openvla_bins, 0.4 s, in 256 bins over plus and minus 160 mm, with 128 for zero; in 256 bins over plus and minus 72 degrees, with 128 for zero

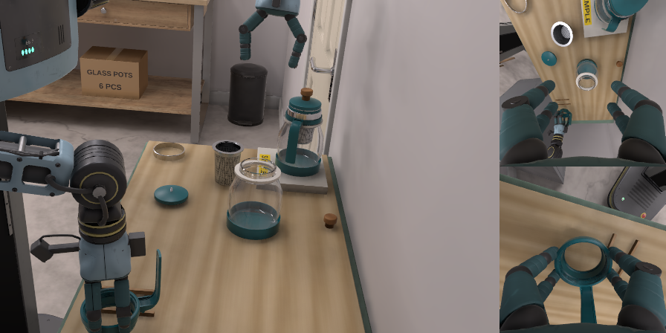R -199 201 792, -6 87 49, -23 -49 84, 65, tips 20 -39 130, 19 42 131, -19 43 131, -19 -41 131. L 39 -211 1075, -15 96 23, 98 18 -9, 78, tips 19 48 131, 19 -47 131, -19 -47 131, -19 47 131. Base. Camera 1474, 7 -89 -46

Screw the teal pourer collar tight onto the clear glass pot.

160 61 160 161 138 122 115 128 128 128 129 128 128 129 129 128 129 128 127 118 130 118 90 96 142 171 128 130 128 128 124 128 128 124 128 128 132 128 128 128 128
